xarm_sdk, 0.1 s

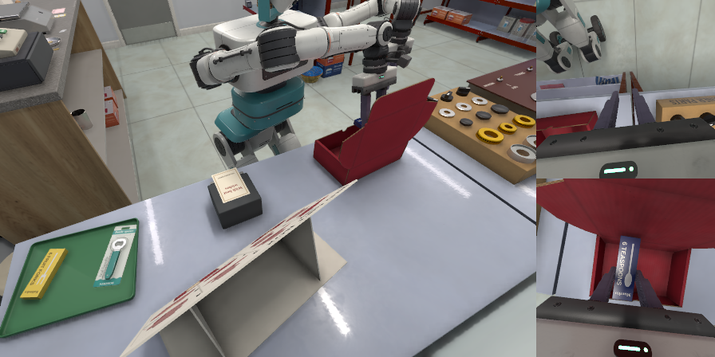R 452 96 115, 27 -4 -96, -17 -99 0, 44. L 327 328 118, 0 0 -100, 16 99 0, 32. Base. Camera 792 -577 603, -55 41 -73, 62 78 -3
right.set_servo_cartesian([452.5, 96.1, 114.5, -179.8, -16.1, -9.6])
right.set_gripper_position(294)
left.set_servo_cartesian([327.4, 327.9, 117.8, 180.0, 0.0, 170.6])
left.set_gripper_position(209)
base.move(0.0, 0.0, 0.0)

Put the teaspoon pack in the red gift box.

right.set_servo_cartesian([452.8, 96.6, 104.5, -179.8, -16.0, -9.6])
right.set_gripper_position(270)
left.set_servo_cartesian([327.3, 328.2, 117.6, 180.0, 0.0, 170.6])
